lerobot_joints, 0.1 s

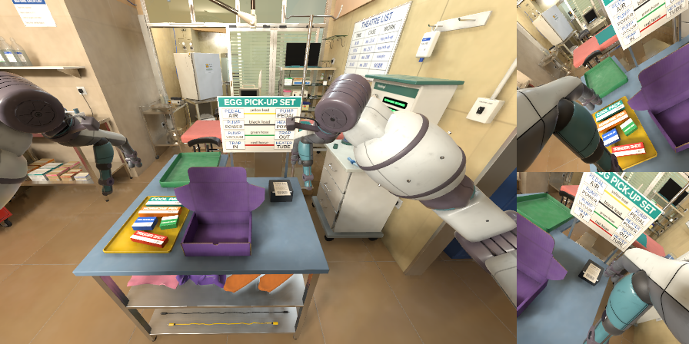R joints 86 43 -42 122 52 -106 54, 673 -167 360, 0 0 -100, 100 0 0, 119, tips 21 -14 152, 30 130 154, 6 130 155. L joints 71 58 -21 117 59 -99 34, 671 371 367, 0 0 -100, -100 0 0, 119, tips 22 14 152, 30 -130 154, 6 -130 154. Torso joints 487. Base. Head -3 32. Camera 202 -4 654, 85 -5 -53, -6 -100 0
{"right_j1.pos": 85.9, "right_j2.pos": 43.0, "right_j3.pos": -42.3, "right_j4.pos": 121.6, "right_j5.pos": 51.6, "right_j6.pos": -106.3, "right_j7.pos": 53.7, "right_grip.pos": 100, "right_thumb_x.pos": 21.3, "right_thumb_y.pos": -13.6, "right_thumb_z.pos": 151.9, "right_index_x.pos": 30.0, "right_index_y.pos": 129.6, "right_index_z.pos": 153.6, "right_middle_x.pos": 5.7, "right_middle_y.pos": 130.3, "right_middle_z.pos": 154.5, "left_j1.pos": 70.7, "left_j2.pos": 57.8, "left_j3.pos": -20.5, "left_j4.pos": 117.0, "left_j5.pos": 59.1, "left_j6.pos": -98.6, "left_j7.pos": 33.8, "left_grip.pos": 100, "left_thumb_x.pos": 21.5, "left_thumb_y.pos": 13.7, "left_thumb_z.pos": 151.9, "left_index_x.pos": 29.9, "left_index_y.pos": -129.7, "left_index_z.pos": 153.6, "left_middle_x.pos": 5.8, "left_middle_y.pos": -130.2, "left_middle_z.pos": 154.5, "t1.pos": 486.9, "forward.pos": 0.0, "left.pos": 0.0, "turn_left.pos": 0.0, "pan.pos": -3.3, "tilt.pos": 31.8}

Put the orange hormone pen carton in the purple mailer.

{"right_j1.pos": 85.8, "right_j2.pos": 43.2, "right_j3.pos": -42.1, "right_j4.pos": 121.5, "right_j5.pos": 51.8, "right_j6.pos": -106.1, "right_j7.pos": 53.6, "right_grip.pos": 100, "right_thumb_x.pos": 21.2, "right_thumb_y.pos": -13.5, "right_thumb_z.pos": 151.9, "right_index_x.pos": 30.0, "right_index_y.pos": 129.5, "right_index_z.pos": 153.6, "right_middle_x.pos": 5.7, "right_middle_y.pos": 130.2, "right_middle_z.pos": 154.5, "left_j1.pos": 71.0, "left_j2.pos": 57.6, "left_j3.pos": -20.7, "left_j4.pos": 117.1, "left_j5.pos": 58.9, "left_j6.pos": -98.8, "left_j7.pos": 34.0, "left_grip.pos": 100, "left_thumb_x.pos": 21.5, "left_thumb_y.pos": 13.7, "left_thumb_z.pos": 151.9, "left_index_x.pos": 29.9, "left_index_y.pos": -129.7, "left_index_z.pos": 153.6, "left_middle_x.pos": 5.8, "left_middle_y.pos": -130.2, "left_middle_z.pos": 154.5, "t1.pos": 487.0, "forward.pos": 4.2, "left.pos": 18.6, "turn_left.pos": -1.8, "pan.pos": -3.3, "tilt.pos": 31.8}
